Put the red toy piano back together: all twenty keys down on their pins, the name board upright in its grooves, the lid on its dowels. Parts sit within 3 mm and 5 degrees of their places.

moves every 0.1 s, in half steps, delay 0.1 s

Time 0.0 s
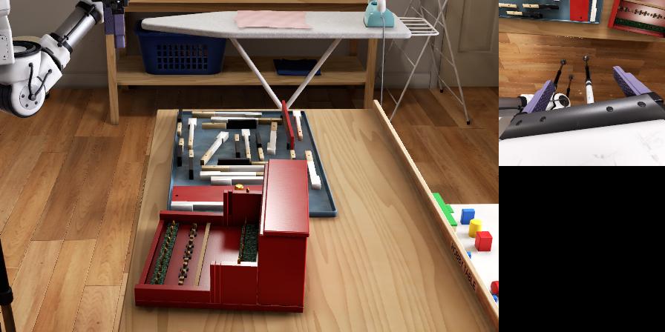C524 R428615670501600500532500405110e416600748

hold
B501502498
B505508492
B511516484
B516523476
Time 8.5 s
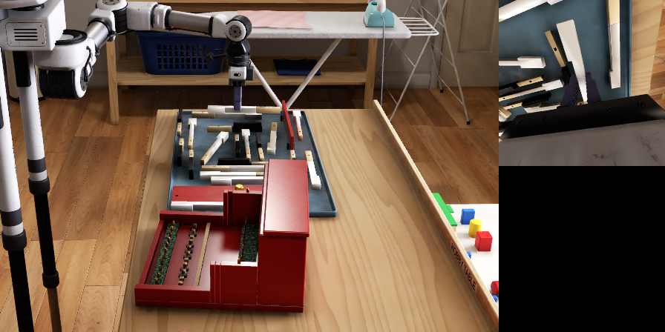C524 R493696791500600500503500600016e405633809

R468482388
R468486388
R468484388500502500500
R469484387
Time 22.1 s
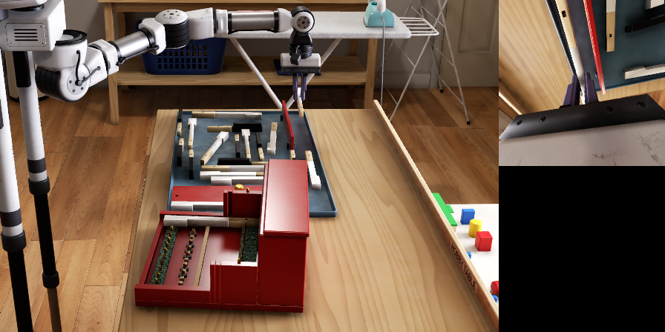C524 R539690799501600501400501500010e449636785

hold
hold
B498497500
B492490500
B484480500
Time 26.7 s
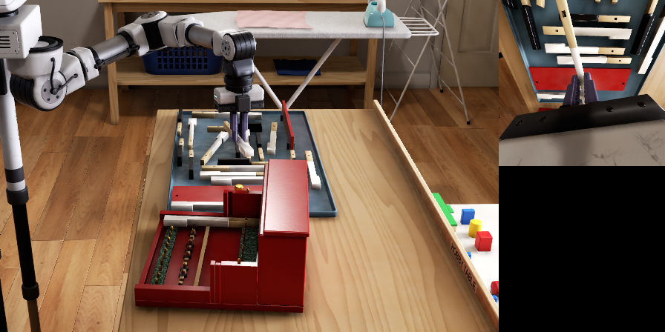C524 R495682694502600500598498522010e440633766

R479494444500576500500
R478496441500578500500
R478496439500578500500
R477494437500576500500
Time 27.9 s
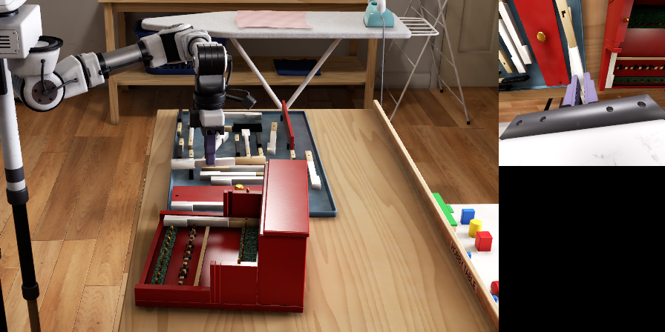C524 R479678651500600499511499401010e457633739

R467498401500516500500
R474510413
R489532438
R504554464
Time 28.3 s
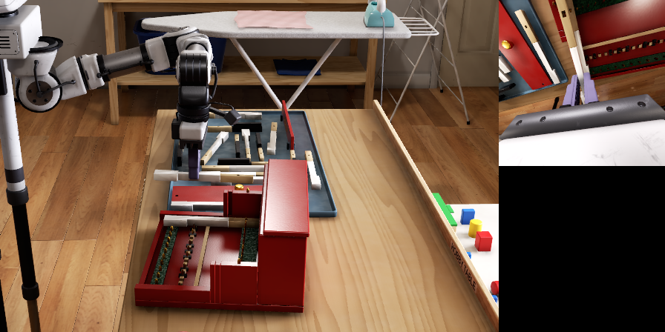C524 R472678631500600500494500400010e462631720

R517570484
R523572494
R519556499
R513536500
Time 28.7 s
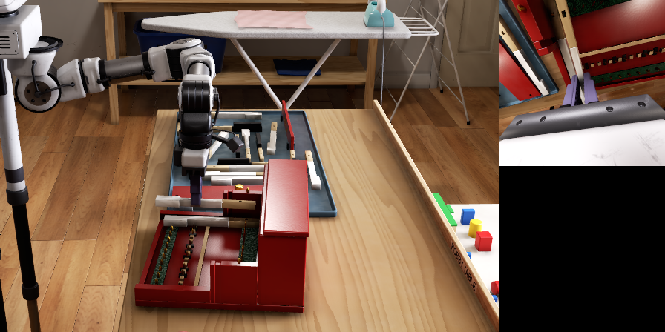C524 R474691625500600500495500400010e464637716

R506516500
hold
hold
hold
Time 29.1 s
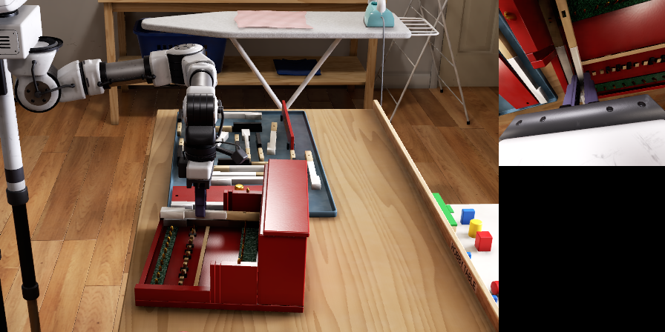C524 R476696625500600499495499400010e464640716

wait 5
R500502500
R502506501501502498500
R504510501
R502512499
R502512499502500501500
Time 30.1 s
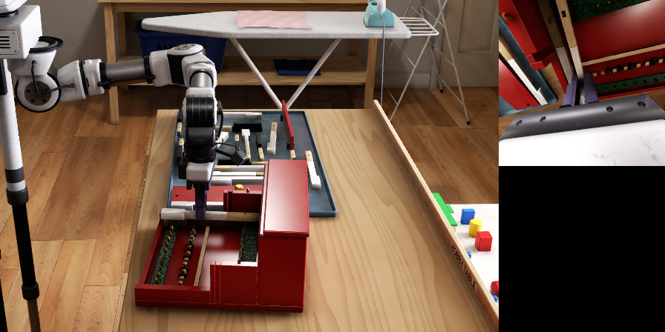C524 R476697625501600500494500400010e464640716

R500512500
R500512500
R500512500
R500510500
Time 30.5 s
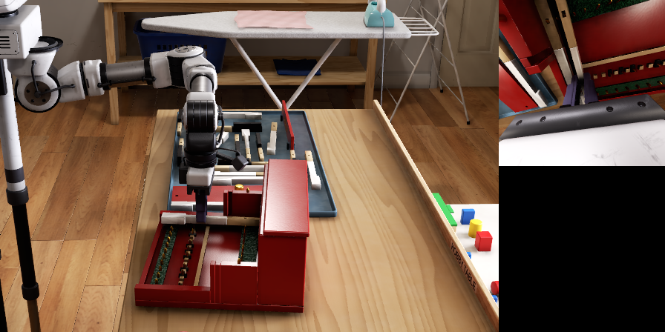C524 R476699625501600501494501400010e465641715

R500510500
R500512500
R500512500
R500512500
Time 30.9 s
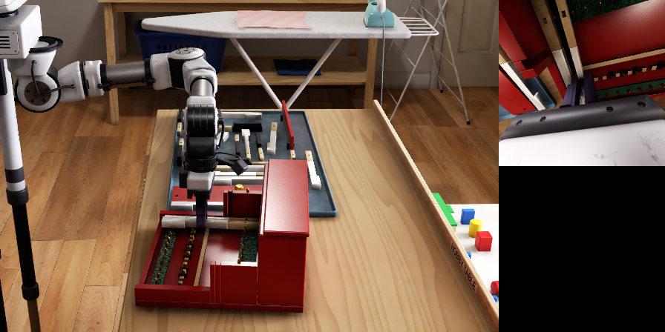C524 R476702625501600501494501400010e465643715

R500508500
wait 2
R500500500500500500510
R500500500500500500508
hold
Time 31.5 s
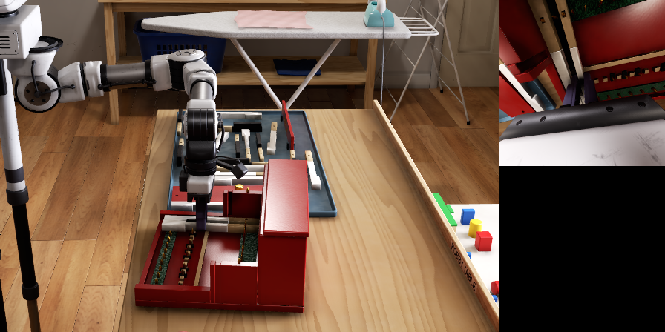C524 R476703625501600500494501400010e465643715

hold
hold
hold
R500498500
R500486500
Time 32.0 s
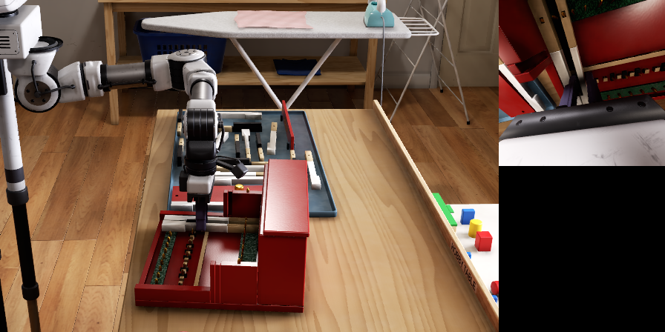C524 R476703625501600500494501400018e465643715

R501474504
R499468518
R495468538500500500497
R490476568500498500500
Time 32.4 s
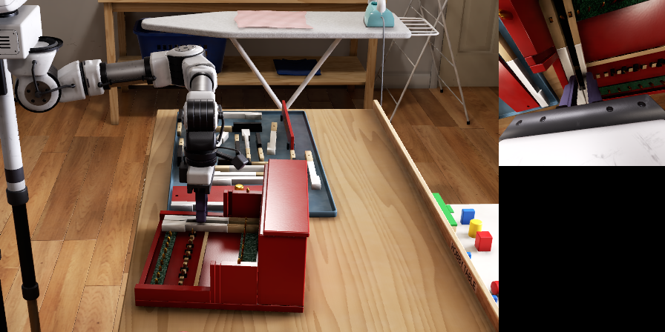C524 R476698628501600500494501400018e464641717

R487488594500494500500
R485496608500484500500
R484500610499476502500
R484502610499470502500
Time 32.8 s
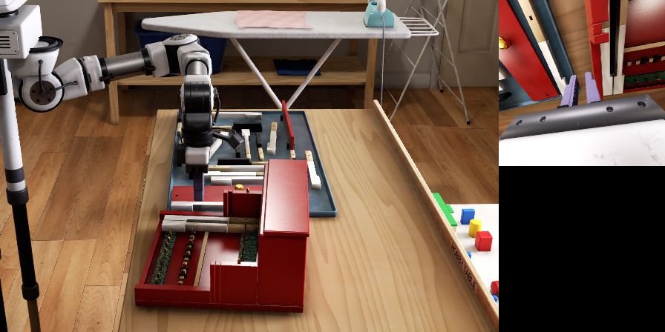C524 R474696648501600500501500400015e460639734

R484502612502464501500
R484502612502460501500e441504599
R484502612500456500500
R484502612500454500500
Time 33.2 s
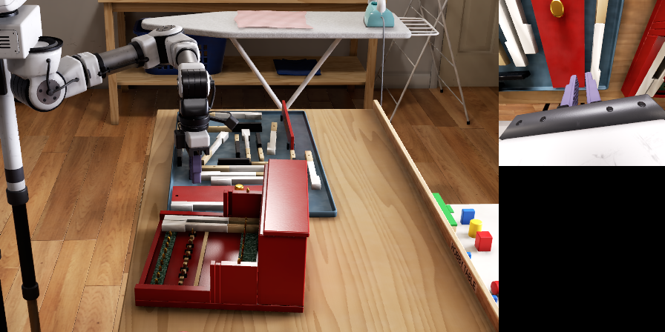C524 R470696671501600500528500404015e449639756

R484502612502452501500
R484502610501452502500
R484502610499450502500
R484502612500448500500
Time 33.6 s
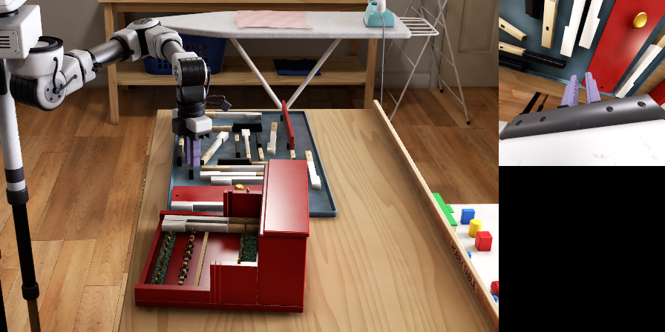C524 R467697694501600500559500419015e432639775

R484502612500448500500
R484502612502450501500
R484502612501450502500
R484502612499452502500
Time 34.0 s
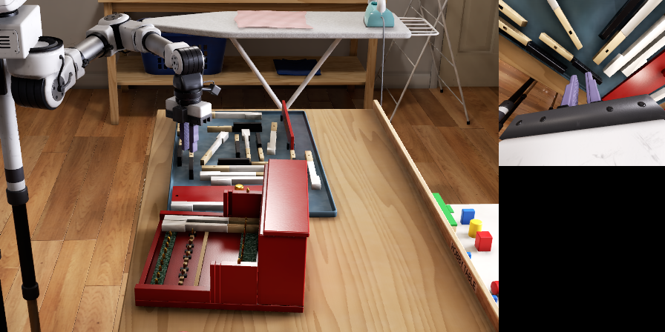C524 R464697718501600500585500447015e410639788

R484502612500454500500
R484502612502456501500
R484502610502458501500
R484502610500462500500
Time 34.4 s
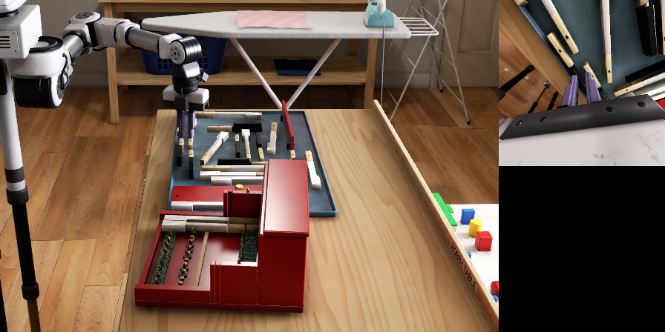C524 R460697741500600500598500478015e389640795

R484502612500466500500e423512506
R484502612500472500500
R484502612502480501500
R484502610502490501500
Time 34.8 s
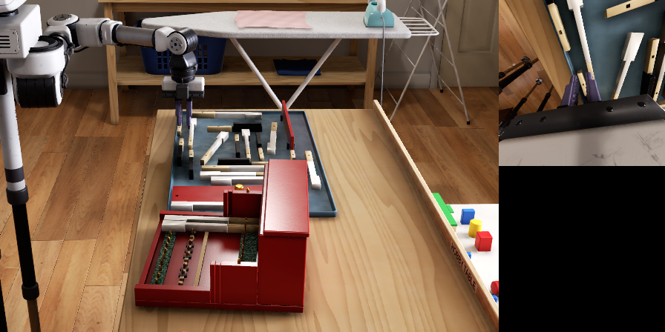C524 R457698765500600499600500501015e373642796

R484502610
R484504612500500500500
R483506608
R487508594
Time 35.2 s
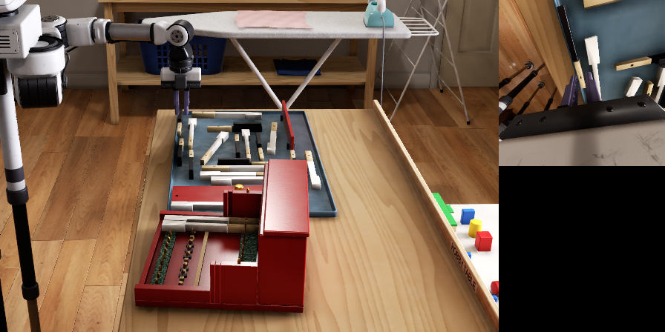C524 R454698789500600499600500504015e364643795

R490510576
R493514550
R496514528
R499508512
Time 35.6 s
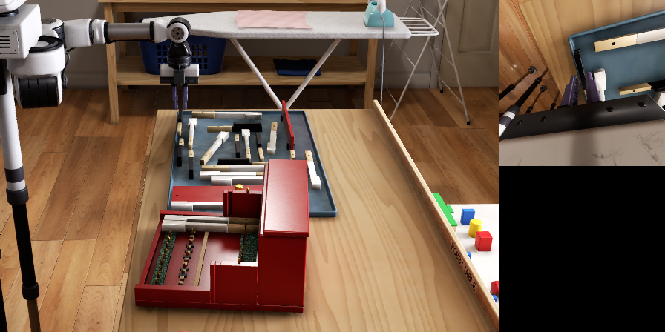C524 R452701803500600500600500504015e362645795

hold
hold
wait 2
R501506498
R501514498
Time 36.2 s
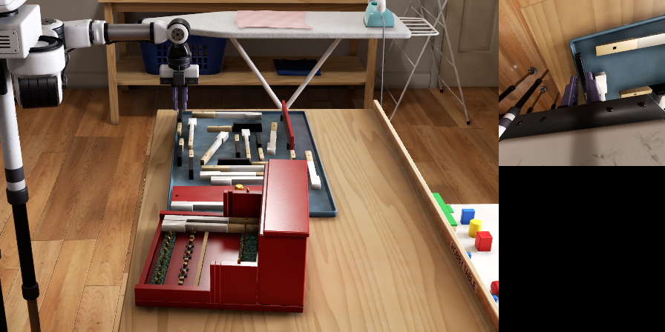C524 R452701804500600500600500504015e362645795

R501520498
R502520499
R502516501501500498500
R500510500
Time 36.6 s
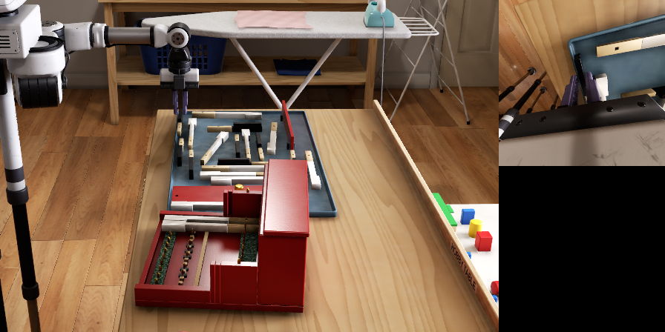C524 R452705803500600500600500504015e362647795

hold
hold
R500500500500500500492
hold
hold
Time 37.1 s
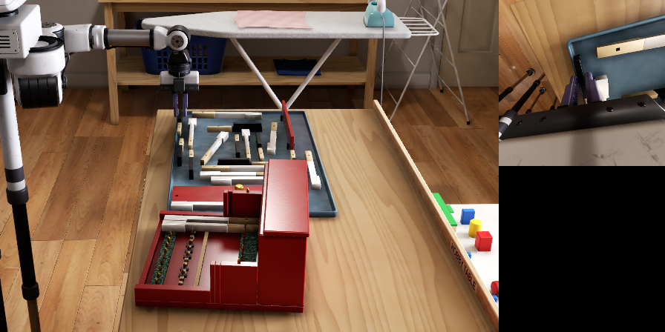C524 R452706803501600500600499504015e361648795

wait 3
R500500500500500500496
hold
hold
R500486500
R501472498
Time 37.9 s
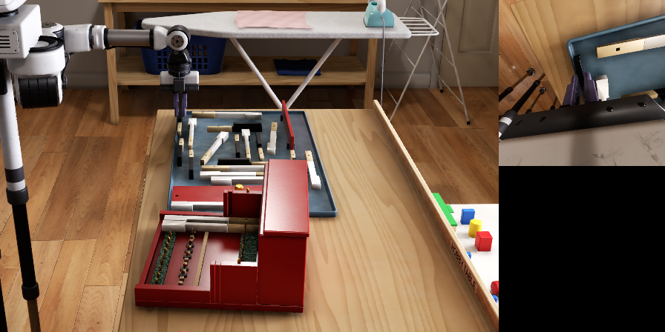C524 R452706803501600500600499504010e361648795

R501460482
R506456460
R509460428
R512470403499496502500
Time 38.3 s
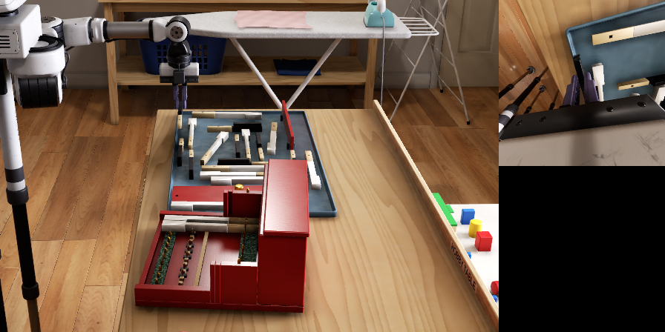C524 R453698798501600501600499504010e361644795

R514478389499488502500e522490502
R515484386500480500500e529488502
R513484385498474499500e537484501
R513484385498470499500
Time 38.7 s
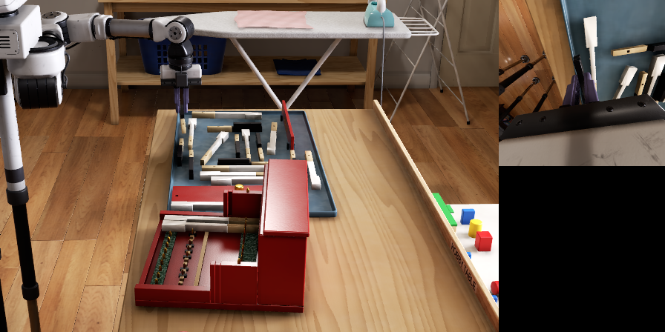C524 R455693774501600501599499514010e366640795

R515484386498466499500
R515484386500464500500
R513484385499462502500
R513484385498460499500
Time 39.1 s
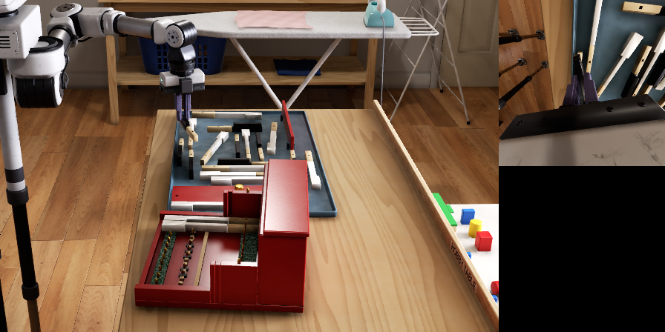C524 R458690750501600501593499538010e377634795

R515484386498458499500
R515484386498456499500
R516484384500456500500
R513484385500456500500e593464461
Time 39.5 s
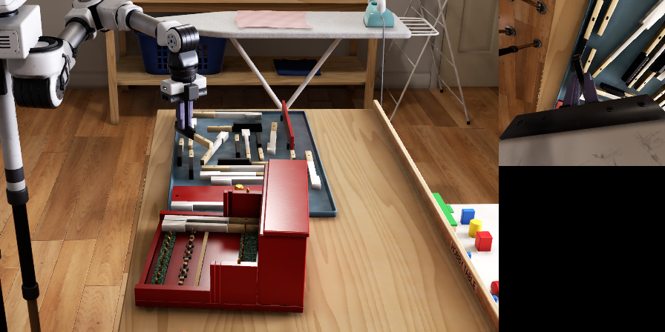C524 R461687726501600500577499564010e394626791

R513484385498456499500e602494459
R513484385498456499500e602496453
R513486385498456499500e602496443
R513484385500458500500e601496434
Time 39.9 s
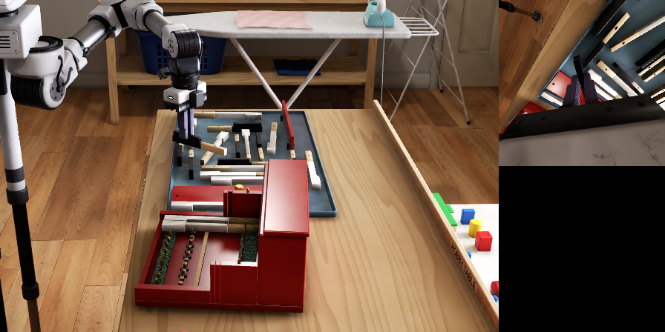C524 R463683702501600500553499585010e415622782

R515484386500460500500e601508428
R515484386500462500500e595508420
R513486385498466499500e582494412
R513484385499468498500e575496408
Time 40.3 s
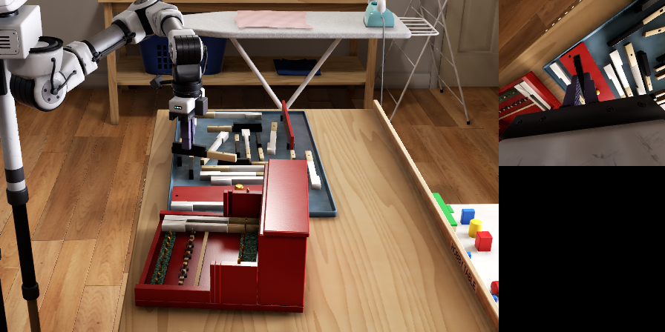C524 R466680677500600501527499596010e436622766

R513484387501472498500e573508403
R513486387500476500500e562502397
R513486387500484500500e550492394
R513484387498492499500e540488393
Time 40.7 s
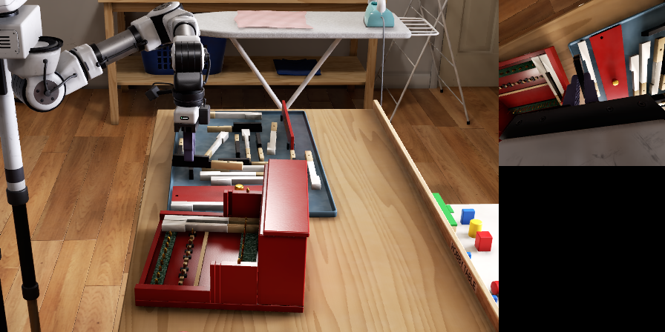C524 R469677653500600501508499600010e451622745

R513492391
R516504403
R520528431
R525552459
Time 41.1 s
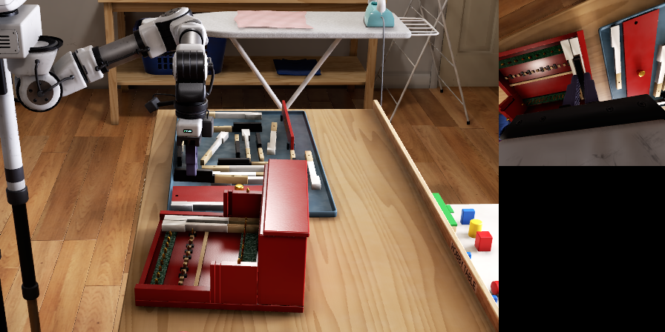C524 R472676632501600501506499600010e458620723

R527570485
R526574497
R519558499
R511536499
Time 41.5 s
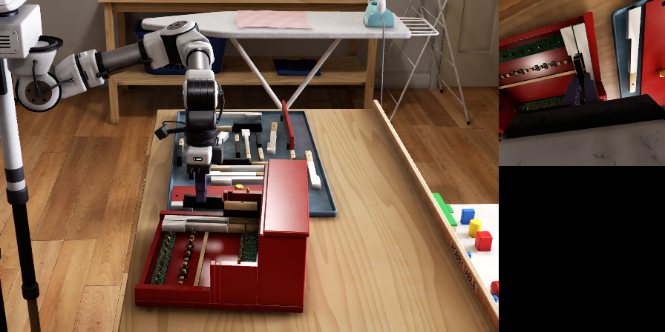C524 R477690628501600500506500600010e461627718

R504514501
R501504502
hold
R500500500
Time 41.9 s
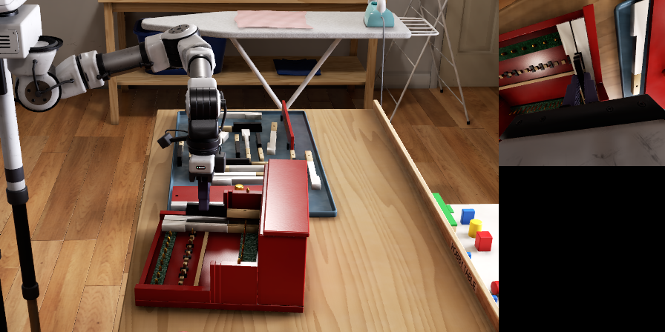C524 R478693628501600500506500600010e462629718

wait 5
R502502501
R502508501
R502512501500498500500
R502512501
R502510501
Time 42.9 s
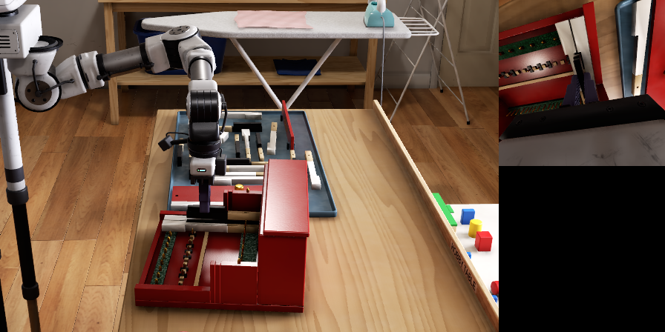C524 R478695628501600500506500600010e462630718

R500510500
R500512500
R500512500
R500512500
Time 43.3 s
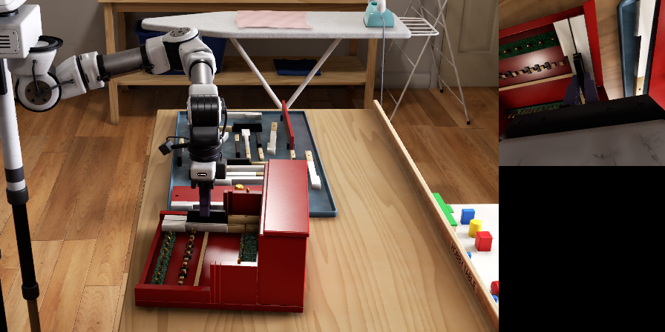C524 R478698628501600500505500600010e463631718

R500512500
R500512500
R500512500
R500510500
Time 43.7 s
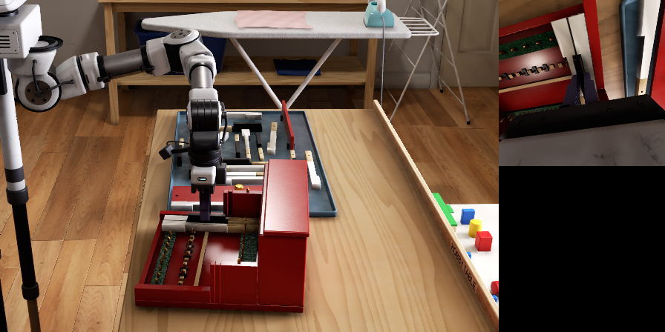C524 R478700628501600500506500600010e463632717

hold
hold
R500500500500500500510
R500500500500500500504
hold
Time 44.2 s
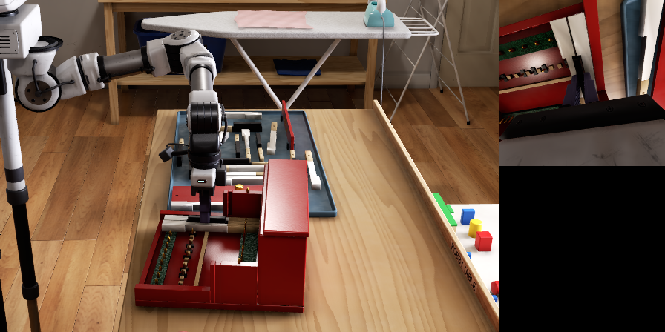C524 R478701628501600500506500600010e463633717

hold
hold
hold
hold
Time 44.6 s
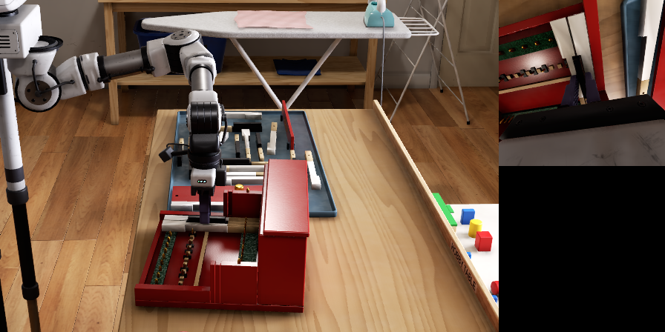C524 R478701628501600500506500600014e463633717

R500492500
R500480500
R501470511
R502466530500500500506
R504472557
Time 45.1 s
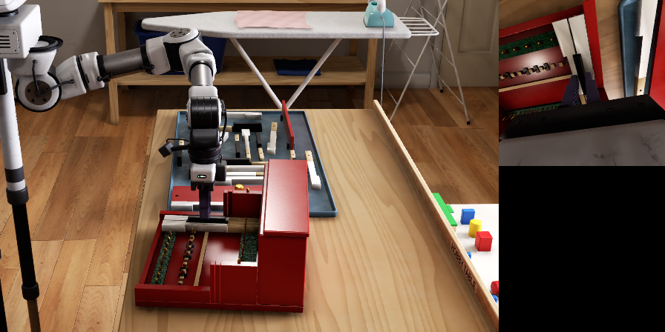C524 R478698629501600500506500600014e462631718

R505484587
R508496607
R508502613e465504602
R508504615e460510601
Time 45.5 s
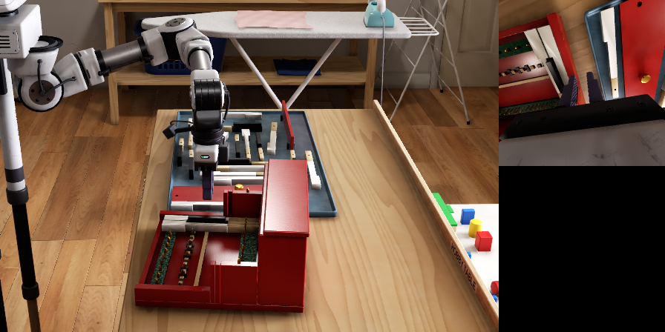C524 R479694646501600500505500600020e458628734

R507504617e453506597
R508504615500498500500
R506504614
R506506614
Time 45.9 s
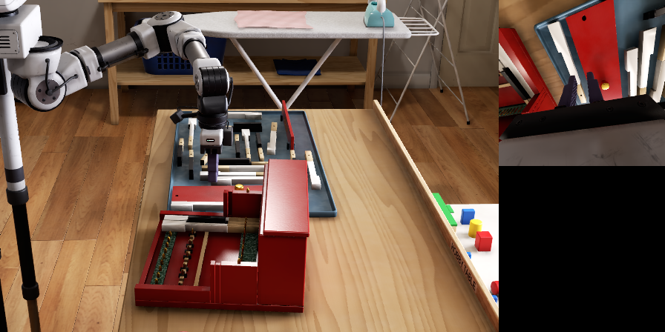C524 R481694670501600500505500600020e448629755

R508504615
R508504615501498502500
R507504617
R507504617
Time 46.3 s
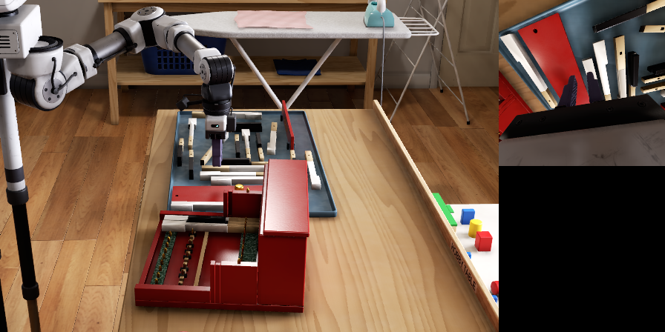C524 R483695694501600500504500600020e434631771

R508504615500498500500
R508504615
R508504615
R508504615
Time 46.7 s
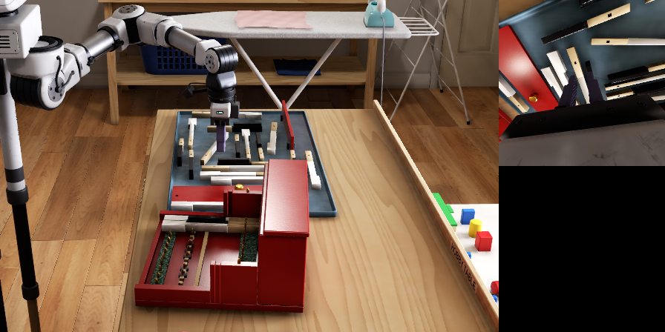C524 R484696718500600499503501600020e420632782

R508504615502498501500e445516530
R506504614
R506504614500498500500
R508504615
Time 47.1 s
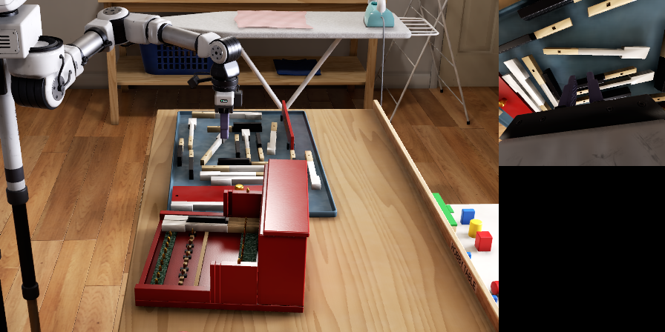C524 R486697742500600500502500600020e408635789

R508504615
R506504614
R506504614
R508504613
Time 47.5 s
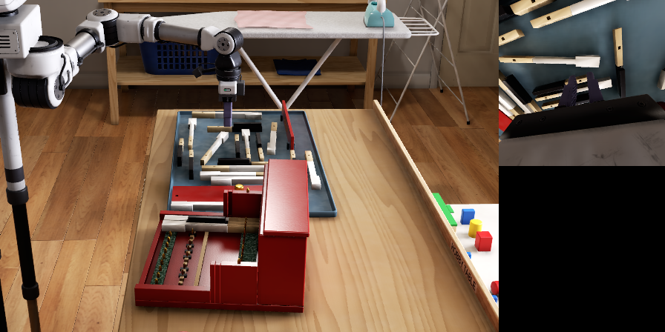C524 R488698767500600500502500600020e400637792

R508504615
R508506615501498498500
R506506612
R507508604
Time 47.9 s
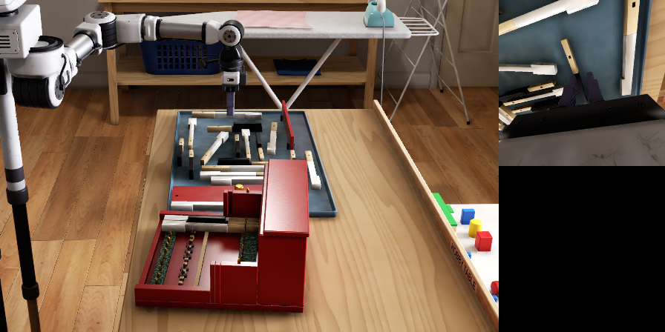C524 R490699791500600499501501600020e399639792

R506510592
R505514566
R503516540
R501512517
